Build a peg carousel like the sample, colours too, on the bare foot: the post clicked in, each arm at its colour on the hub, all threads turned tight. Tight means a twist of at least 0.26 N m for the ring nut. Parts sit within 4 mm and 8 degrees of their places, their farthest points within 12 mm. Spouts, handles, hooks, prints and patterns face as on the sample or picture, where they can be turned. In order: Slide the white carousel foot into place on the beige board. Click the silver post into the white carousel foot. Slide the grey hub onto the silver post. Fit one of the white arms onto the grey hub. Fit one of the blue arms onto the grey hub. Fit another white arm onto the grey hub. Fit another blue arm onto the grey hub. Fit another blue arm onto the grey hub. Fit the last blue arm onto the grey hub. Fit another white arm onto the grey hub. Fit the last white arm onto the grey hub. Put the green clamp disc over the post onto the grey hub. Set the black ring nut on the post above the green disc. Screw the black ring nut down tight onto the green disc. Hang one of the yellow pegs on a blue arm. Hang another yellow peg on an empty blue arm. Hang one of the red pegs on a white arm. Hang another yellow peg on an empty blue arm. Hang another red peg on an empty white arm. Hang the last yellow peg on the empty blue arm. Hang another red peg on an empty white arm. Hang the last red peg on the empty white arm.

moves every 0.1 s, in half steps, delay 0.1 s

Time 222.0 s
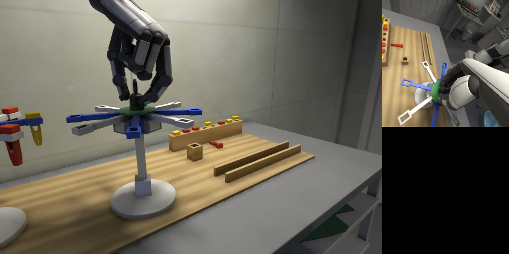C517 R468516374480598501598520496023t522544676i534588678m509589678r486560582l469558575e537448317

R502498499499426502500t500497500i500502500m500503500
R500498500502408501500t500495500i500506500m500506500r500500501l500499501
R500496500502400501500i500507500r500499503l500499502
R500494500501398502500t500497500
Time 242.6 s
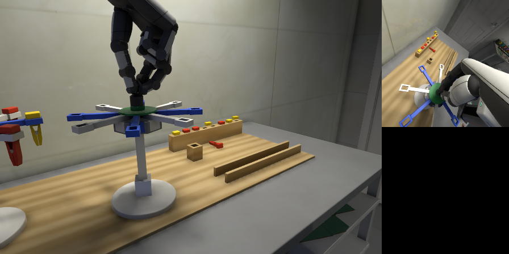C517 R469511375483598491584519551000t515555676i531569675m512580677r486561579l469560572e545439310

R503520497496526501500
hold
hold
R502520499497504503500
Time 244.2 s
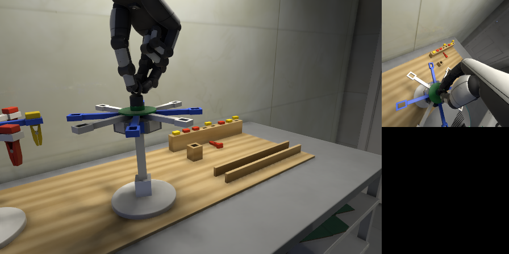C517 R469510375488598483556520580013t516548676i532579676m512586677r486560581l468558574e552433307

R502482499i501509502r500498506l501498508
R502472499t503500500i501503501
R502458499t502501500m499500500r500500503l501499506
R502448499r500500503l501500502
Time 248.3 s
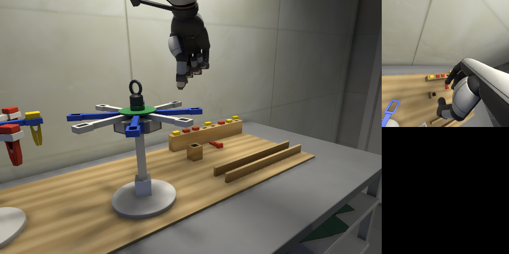C517 R493522432501599489501511599026t522530659i524593657m508562605r486557594l470556584e560439328

R548554604510470503500
R549556607510470503500t499498502
R546554604509470505500t500501498i501493498m500500498r500501498l500500499
R548554602509470505500t500501499i500499500m500501500r500501500l500500501
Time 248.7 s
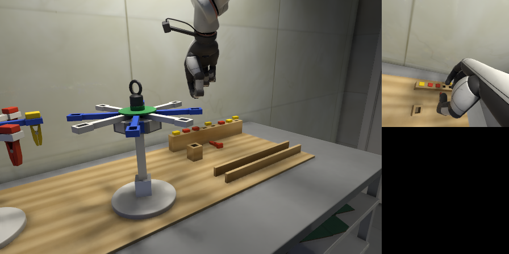C517 R502534455503600493478507597019t523537656i524592657m509561605r486557594l470556584e563448342

R547552600509470505500t501504497i500498499m500500501l500500501
R542546590509474505500t501503500i500502501r500500501
R532538572507480504500m500500501
R522532546505488504500
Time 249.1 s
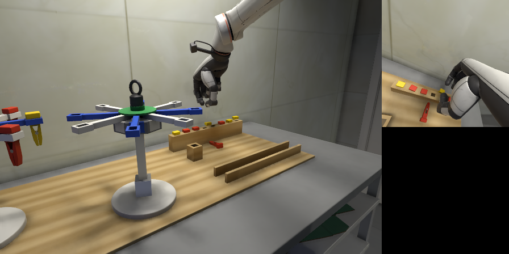C517 R511545475503600498458503591014t524541654i525591656m509561605r486558594l470556585e566463355

R512530522505494504500
R504528507
R502524501
R501516498
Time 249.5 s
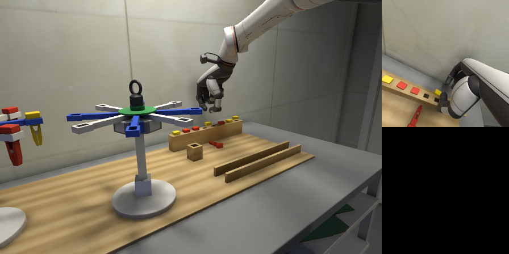C517 R513552480501600500453501588014t525542655i525591657m509561605r486558594l470556585e567467358

hold
hold
hold
hold
hold
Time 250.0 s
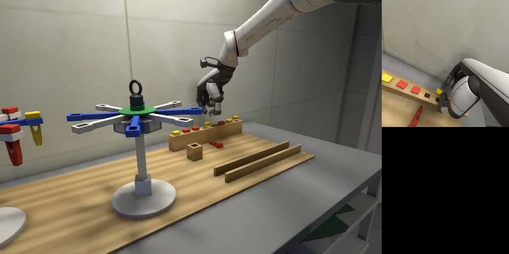C517 R513553480501600500454500589014t525542655i525591657m509561605r486558594l470556585e567466358

R501496498
hold
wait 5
R502512499500498500500
R502528499
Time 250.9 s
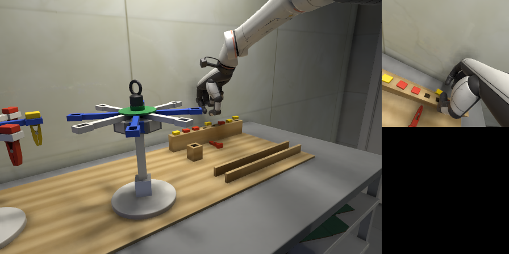C517 R513554480501600500453500588014t525542655i525591657m509561605r486557594l470556585e567467358

R502536499
R500534500500498500500t500502500i500497500
R501530498t500501499i500498499
R502524499500500500500t500503499i500496498m500500497r500500497l501500498
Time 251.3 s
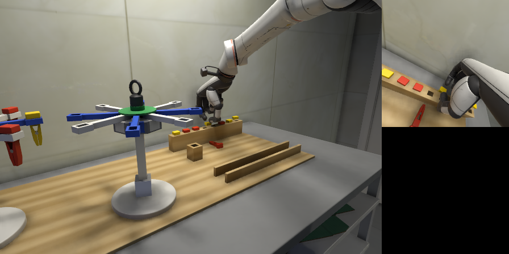C517 R513562480502600500452501588012t525543654i525590657m509561605r486557594l470556585e566470360

R502512499t500504500i500497500m500501500r500499500l501500500
R502506499t500499500i500500501m500500501
Rt500502499i500497499m500501500r500500499l500500499
R501502498t500506498i501493497m500500495r500500496l500500496
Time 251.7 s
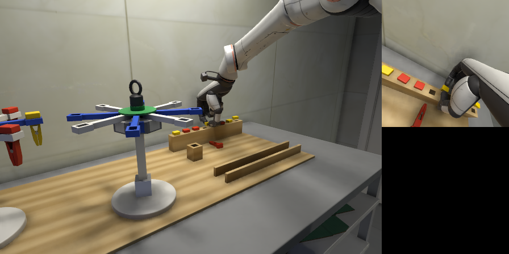C517 R513564480501600500452501588009t525545653i525588656m509562605r486557593l470556584e566471360

Rr500500496l501500496
Rt501506499i501494498m500500495r500500496l501501496
Rt501506498i501495498m500500496r500500496l501501496
Rt501507498i501494498m500500496r500500496
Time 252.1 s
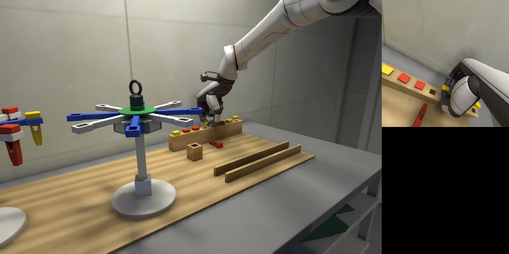C517 R513564480502600500452501588003t525548653i526583655m509562598r486557588l470557579e566471360

Rm500500496r499501496l500501497
Rt501507498i501493498m500500496r499501496l500501497
Rm500500496r500501496l500501497
R502496499t501508498m500501496r500501497l500501497
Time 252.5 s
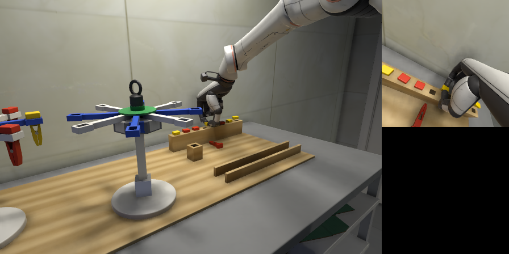C517 R513564480502600500452501588002t525549653i526583655m509562592r486557583l470558575e566471360

R502476499
R501450498i501492497m500502498r499502498l500501498
R500424500
R501412498
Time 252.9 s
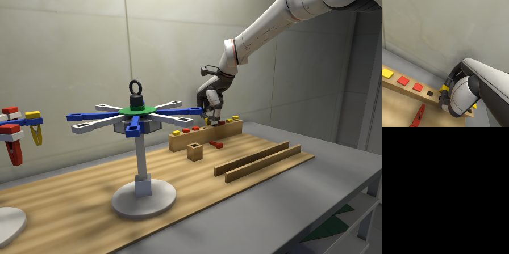C517 R513555480501600500452501588003t525549654i526583656m509564589r486559580l469559572e567468359

R498408493500496500500r500502499
R491414483500492500500
R479428466500486500500
R469442451500478500500
